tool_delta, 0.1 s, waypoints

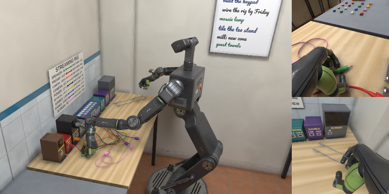R 1 869 2051, -33 88 -35, -71 2 70, 11, tips 17 28 106, 17 65 108, 7 43 74, -10 40 66, -21 39 59. L -352 1030 1313, -38 88 -28, -61 -1 80, 13, tips 19 -27 107, 18 -66 107, 6 -44 74, -10 -40 66, -21 -39 59. Base. Camera 1826, 2 42 91, 100 -4 0

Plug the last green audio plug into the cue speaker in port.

R501500501501499499501t500500500i500500500m500500500r500500500l500500500 L497500504501499499495t498494500i500504501m500500501r500500499l499500500 B500500500
